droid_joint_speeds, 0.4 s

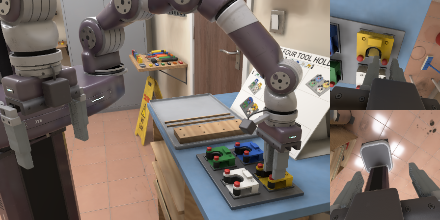R joints -7 -7 25 125 0 36 7, 312 -159 229, 0 0 -100, 0 -100 0, 94. L joints 3 56 16 64 0 43 46, 570 218 63, 1 0 -100, 76 -65 1, 24. Torso joints 782. Base. Camera 706 -377 444, -56 74 -37, 81 59 -4

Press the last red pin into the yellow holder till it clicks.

[0.00, 0.00, 0.00, 0.00, 0.00, 0.00, 0.00, 0.00, 0.13, -0.56, 0.09, 0.45, -0.01, 0.03, -0.12, 0.35, 0.000, 0.000, 0.000, 0.000]
